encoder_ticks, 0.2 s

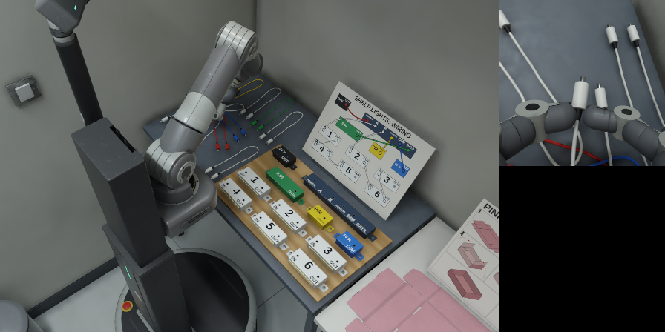R joints -13 52 20 93 -2 76 -83, 415 352 885, -61 28 -74, 26 95 15, 5, tips 0 -17 160, 30 95 176, 0 11 161, -30 95 176. Torso joints 779. Base. Camera -326 -817 2187, 41 50 -76, 77 -64 0
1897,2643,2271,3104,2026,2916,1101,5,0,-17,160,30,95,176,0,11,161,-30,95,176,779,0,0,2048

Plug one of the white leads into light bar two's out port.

1896,2602,2269,3129,2040,2910,1135,0,0,1,148,30,95,176,0,-15,143,-30,95,176,779,0,0,2048
